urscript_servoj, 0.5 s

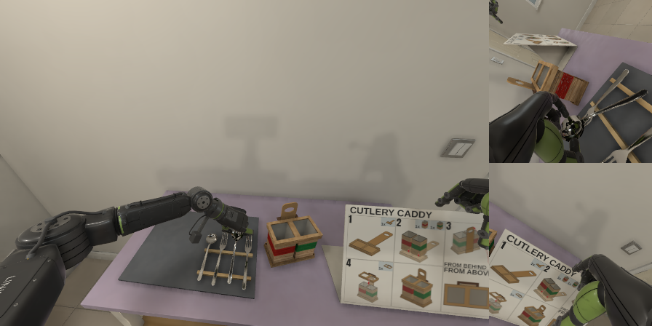R joints 116 96 -88 113 82 -84 26, 387 -473 329, 0 0 -100, 98 -17 0, 68, tips 15 -10 124, 15 102 125, 6 43 74, -10 41 66, -21 40 59. L joints 75 33 -89 88 98 -46 -59, 515 37 91, 29 -5 -95, 16 99 0, 25, tips 17 -19 107, 16 -73 109, 6 -45 62, -10 -42 56, -22 -42 51. Torso joints 457. Camera 113 0 631, 86 3 -51, 3 -100 0
servoj([2.0288, 1.6772, -1.5340, 1.9799, 1.4300, -1.4608, 0.4582]) # right
rq_move(74) # right
set_thumb([0.015, -0.010, 0.124]) # right
set_index([0.015, 0.102, 0.125]) # right
set_middle([0.006, 0.043, 0.074]) # right
set_ring([-0.010, 0.041, 0.066]) # right
set_little([-0.021, 0.040, 0.059]) # right
servoj([1.3141, 0.5809, -1.5589, 1.5380, 1.7060, -0.7974, -1.0264]) # left
rq_move(189) # left
set_thumb([0.017, -0.019, 0.107]) # left
set_index([0.016, -0.073, 0.109]) # left
set_middle([0.006, -0.045, 0.062]) # left
set_ring([-0.010, -0.042, 0.056]) # left
set_little([-0.022, -0.042, 0.051]) # left
set_torso([0.457])

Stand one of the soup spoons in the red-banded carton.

servoj([2.0270, 1.6776, -1.5359, 1.9806, 1.4283, -1.4577, 0.4586]) # right
rq_move(73) # right
set_thumb([0.016, -0.010, 0.124]) # right
set_index([0.015, 0.103, 0.125]) # right
servoj([1.3438, 0.7570, -1.5776, 1.9175, 1.3846, -0.5774, -0.9361]) # left
rq_move(229) # left
set_thumb([0.016, -0.024, 0.105]) # left
set_index([0.018, -0.064, 0.106]) # left
set_middle([0.006, -0.045, 0.063]) # left
set_ring([-0.010, -0.043, 0.056]) # left
set_little([-0.021, -0.042, 0.051]) # left
set_torso([0.458])
